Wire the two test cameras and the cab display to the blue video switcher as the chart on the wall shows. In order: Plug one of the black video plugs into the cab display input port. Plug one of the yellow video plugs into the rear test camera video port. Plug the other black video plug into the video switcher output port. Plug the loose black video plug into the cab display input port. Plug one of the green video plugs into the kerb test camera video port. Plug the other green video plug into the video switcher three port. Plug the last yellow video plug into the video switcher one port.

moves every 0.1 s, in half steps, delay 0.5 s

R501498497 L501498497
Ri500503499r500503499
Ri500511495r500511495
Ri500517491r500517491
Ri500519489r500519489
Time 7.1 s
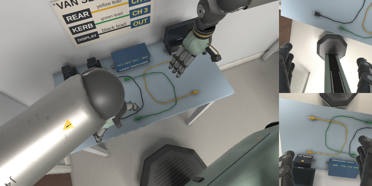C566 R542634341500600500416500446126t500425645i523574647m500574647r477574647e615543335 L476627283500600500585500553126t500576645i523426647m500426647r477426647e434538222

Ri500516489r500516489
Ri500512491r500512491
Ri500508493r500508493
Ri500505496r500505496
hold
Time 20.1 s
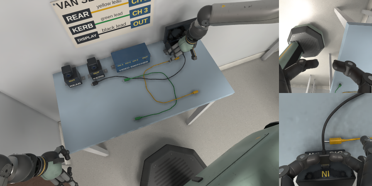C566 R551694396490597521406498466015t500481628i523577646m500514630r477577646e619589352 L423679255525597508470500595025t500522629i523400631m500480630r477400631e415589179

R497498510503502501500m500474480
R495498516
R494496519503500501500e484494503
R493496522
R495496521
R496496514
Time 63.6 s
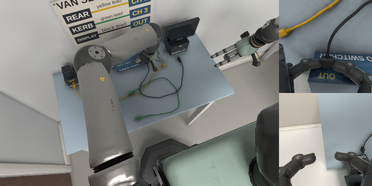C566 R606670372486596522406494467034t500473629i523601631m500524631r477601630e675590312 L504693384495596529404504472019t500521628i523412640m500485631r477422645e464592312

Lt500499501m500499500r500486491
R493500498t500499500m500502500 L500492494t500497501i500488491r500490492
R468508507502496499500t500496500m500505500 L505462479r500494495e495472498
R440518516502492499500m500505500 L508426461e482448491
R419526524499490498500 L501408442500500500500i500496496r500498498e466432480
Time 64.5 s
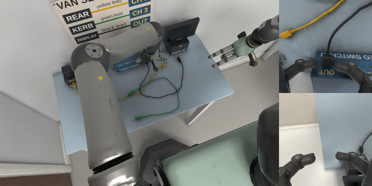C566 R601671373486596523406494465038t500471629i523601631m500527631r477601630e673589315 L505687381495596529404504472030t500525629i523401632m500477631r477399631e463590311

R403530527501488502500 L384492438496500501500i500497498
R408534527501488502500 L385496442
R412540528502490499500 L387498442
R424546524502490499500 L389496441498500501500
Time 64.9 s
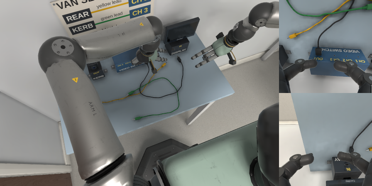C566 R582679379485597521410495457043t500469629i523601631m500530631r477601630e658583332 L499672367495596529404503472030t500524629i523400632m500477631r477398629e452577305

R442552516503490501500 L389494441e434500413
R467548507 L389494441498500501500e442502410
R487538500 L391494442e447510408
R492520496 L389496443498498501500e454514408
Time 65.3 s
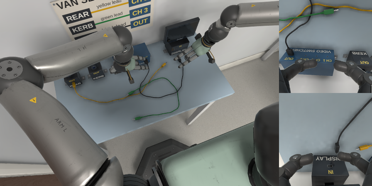C566 R561687385483597519414494450043t500469629i523601631m500530631r477601630e639584345 L475670355494596528404502472030t500524629i523398629m500477631r477398629e431574290

R485506493500500500500 L389496443e463516411
R480498492 L390496445498500501500e470518413
R480498490 L389496443496500501500e476522417
R480498492 L389494443e483518419
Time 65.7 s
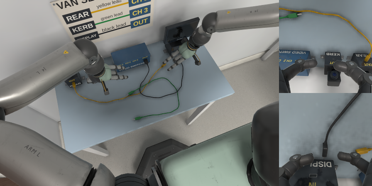C566 R549698388482597519416495445043t500469629i523601631m500530631r477601630e625590351 L450669343494596527404502472030t500524629i523398630m500477631r477398629e415574270

R483496493 L391494442499500503500
R499482498500494500500 L394494445
R512466504500488500500e511474496 L394494445
R520460508501480502500 L412496454
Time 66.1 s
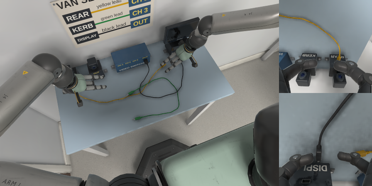C566 R546700387482597519416495445043t500469629i523601631m500530631r477601630e622591352 L426669331494596526404502472030t500524629i523398630m500477631r477398629e406578248

R519464506500476500500 L437496465498500501500
R513478506500484500500 L466496480
R505492502
hold
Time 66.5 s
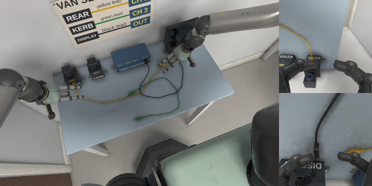C566 R543697386481597518418495443043t500469629i523601631m500530631r477601630e620591352 L401668319493596526404501472030t500524629i523398630m500477631r477398629e403583230

hold
hold
hold
R504498499 L504496499
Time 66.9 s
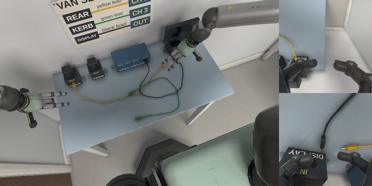C566 R546691387479596516426495433043t500469629i523601631m500530631r477601630e624586351 L389668313494597525404501472030t500524629i523398630m500477631r477398629e402586223

R506498500 L506496500
hold
R504500499
hold
L502498499
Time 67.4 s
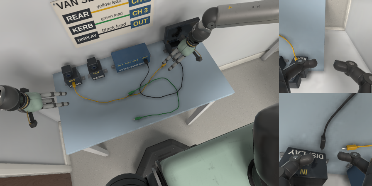C566 R546691387479596516426495433043t500469629i523601631m500530631r477601630e624586351 L389668313493597525404500472030t500524629i523398630m500477631r477398629e402586223

R506500500500502500500
R515508507500506500500
R522514516500512500500
R525518519500514500500
R522518516500512500500
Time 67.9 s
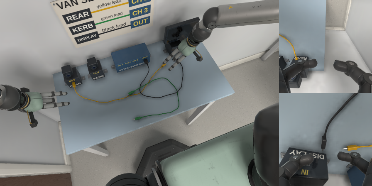C566 R547691388479596516426495433043t500469629i523601631m500530631r477601630e624586351 L390667314493597525404500472030t500524629i523398630m500477631r477398629e402586223

R519520512500510500500
R515518507
R510516503
R504514501
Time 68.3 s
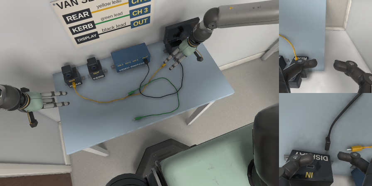C566 R549693389480597517423495437043t500469629i523601631m500530631r477601630e625587351 L390667314493597525404500472030t500524629i523398630m500477631r477398629e402586224

R502508499
R504502499
R507502502
R511502502m500502501
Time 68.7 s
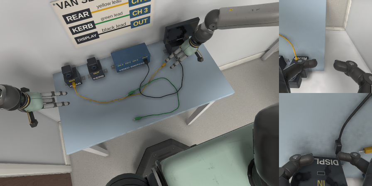C566 R553697392481597518419495442043t500469629i523601631m500530631r477601630e626590351 L390667314493597525404500472030t500524629i523398630m500477631r477398629e402586223

R514502504
R515502506
R513504506
R512508504m500501501
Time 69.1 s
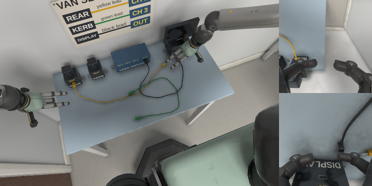C566 R553699393481597518419495442042t500469629i523601631m500529630r477601630e626591351 L390667314493597525404500472030t500524629i523398630m500477631r477398629e402586223

R511510502m500502502
R511512502
hold
hold
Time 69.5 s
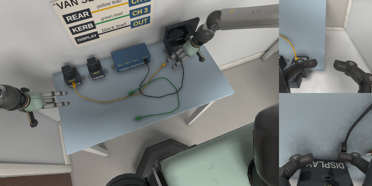C566 R555699394481597518419495442043t500469629i523601631m500530630r477601630e627591350 L390667314493597525404500472030t500524629i523398630m500477631r477398629e402586224

Rm500501501
hold
hold
hold
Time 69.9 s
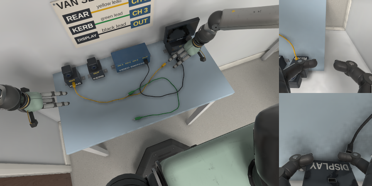C566 R557701395481596518419494442044t500469629i523601631m500530630r477601630e628592350 L390667314493597525404500472030t500524629i523398630m500477631r477398629e402586224

R506504500e494498502
R509506501m500500501e494498502
R511508502m500500501e496502501
R511510502m500499501e496506501
R511512502e494506502
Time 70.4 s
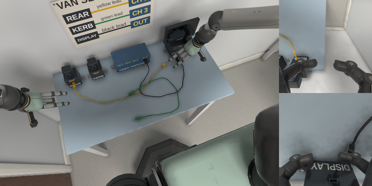C566 R558701395480596518419494442044t500469629i523601631m500530631r477601630e629592350 L390667314493597525404500472030t500524629i523398630m500477631r477398629e402586224

R509514501m500499501
Rm500500501
Rm500500499
hold
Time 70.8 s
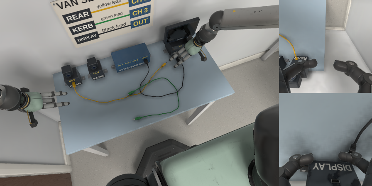C566 R559701396480596518419494442045t500469629i523601631m500531631r477601630e629592350 L390667314493597525404500472030t500524629i523398630m500477631r477398629e402586224

R503498497
hold
hold
hold
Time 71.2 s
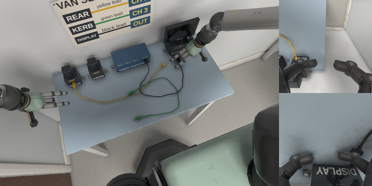C566 R560704397481597517419494442044t500469629i523601631m500530632r477601630e629593350 L390667314493597525404500472030t500524629i523398630m500477631r477398629e402586224

hold
R502496499t500502500
R499480496t500501500
R494466494t500504499i500501499m500495498r500500499
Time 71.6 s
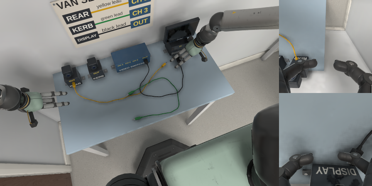C566 R560703397481597518419495442044t500469629i523601631m500530631r477601630e629592350 L390667314493597525404500472030t500524629i523398630m500477631r477398629e402586223

R482462485501496502500t500502500m500499500r500501499
R471466476500494500500m500498500
R465472472500494500500t500505499i500499500m500492498r500501499
R462480471500494500500t500501500i500502498m500498500r500503497
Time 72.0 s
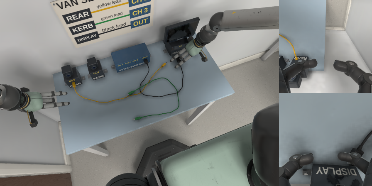C566 R560703397481597518419495442043t500469629i523601631m500530631r477601630e629592350 L390667314493597525404500472030t500524629i523398630m500477631r477398629e402586223

R467486471500496500500t500499500i500504496m500501501r500504497
R471488476500496500500i500504496e475488507
R482494485i500504496r500503497e479490505
Rr500501499e492500503
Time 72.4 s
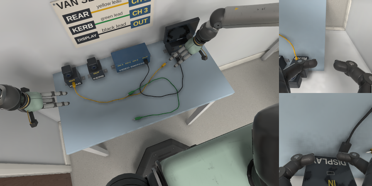C566 R557696394480596518420495440039t500471629i523600631m500528630r477600632e629589349 L390667314493597525404500472030t500524629i523398630m500477631r477398629e402586223

Ri500504496
hold
hold
hold
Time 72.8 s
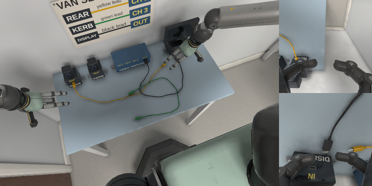C566 R549693388480596517422495437037t500472629i523599632m500526630r477602630e625587350 L390667314493597525404500472030t500524629i523398630m500477631r477398629e402586223

Ri500504496
R501498497
R501502497501506502500t500501500
R500516500503526503500t500503500i500504497m500495499r500498501
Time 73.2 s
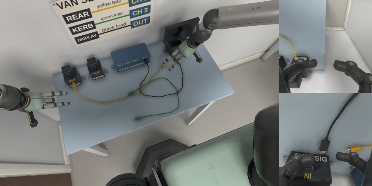C566 R548693388480597517423495437038t500471629i523598633m500527631r477603629e625586351 L390667314493597525404500472030t500524629i523398630m500477631r477398629e402586224

R498530501508542504500t500502500i500505496m500498500r500499500
R498534501510548505500t500503499i500503497m500495498r500499501
R498532501508542506500t500501500i500502498m500501500r500502499
R500530500505524502500i500502498
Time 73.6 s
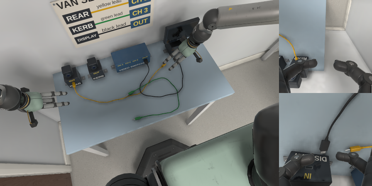C566 R548693388480596517423495437038t500471629i523598633m500527631r477603629e625586351 L390667314493597525404500472030t500524629i523398630m500477631r477398629e402586224

R502524499t500501501m500499501
R504512499t500504501m500494501
R502502499t500508500i500502498m500491500
Rt500510500i500502498m500489500
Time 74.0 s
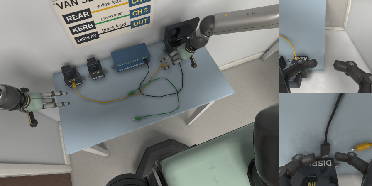C566 R547698388483595526409495460033t500473628i523601631m500524630r477601630e623591352 L390667314493597525404500472030t500524629i523398630m500477631r477398629e402586223

Rt500510500m500495500
Rt500500499m500499500
Rt500503495i500500499m500487492r500498502
Rt500509491i500497502m500477484r500495504
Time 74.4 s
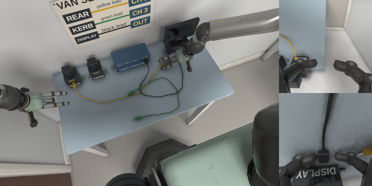C566 R547703388485594530405495470030t500475629i523601631m500522630r477603629e621595352 L390667314493597525404500472030t500524629i523398630m500477631r477398629e402586224

Rt500515489i500495504m500473480r500492506
Rt500515491i500493505m500476484r500494505
Rt500518490i500493505m500474483r500494505
Ri500493505r500493505
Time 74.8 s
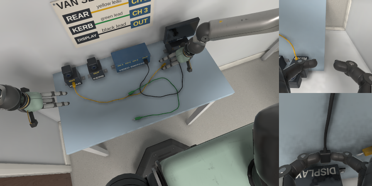C566 R547703388485594530405495469018t500482630i523600631m500517632r477603629e621595352 L390667314493597525404500472030t500524629i523398630m500477631r477398629e402586223

hold
hold
Ri500495504m500473481r500495503
Rr500494503
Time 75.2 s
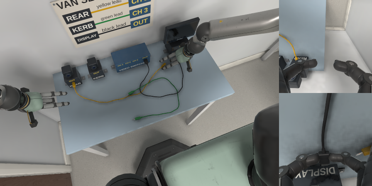C566 R547703388485594529405494469015t500480628i523597634m500513629r477596635e621595352 L390667314493597525404500472030t500524629i523398630m500477631r477398629e402586223

hold
Rm500474481r500495502
Rr500495502
R509494497499500496500t500517490m500474482r500495502e491490503
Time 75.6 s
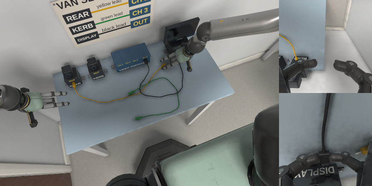C566 R546703388484594529405493469015t500481628i523594636m500514630r477589640e622595352 L390667314493597525404500472030t500524629i523398630m500477631r477398629e402586224

R517468488494496496500e504472499
R528448482489494493500
R541452484485494494500
R543470489485494494500
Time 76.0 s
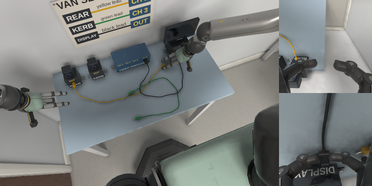C566 R546703388484594529405493469015t500481628i523595636m500513630r477582643e622595352 L390667314493597525404500472030t500524629i523398630m500477631r477398629e402586224

R528484497
hold
hold
R501500497
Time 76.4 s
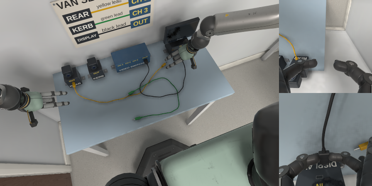C566 R551696386486596523406495467015t500481629i523590640m500513630r477578645e624590351 L390667314493597525404500472030t500524629i523398630m500477631r477398629e402586224

hold
hold
hold
R504500499
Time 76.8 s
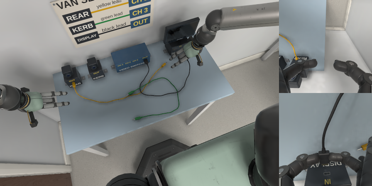C566 R556693385488598518406495465015t500481629i523589640m500513630r477578645e628588350 L390667314493597525404500472030t500524629i523398630m500477631r477398629e402586224

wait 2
R494500515
R487502530498500501500
R486502534
R487500530
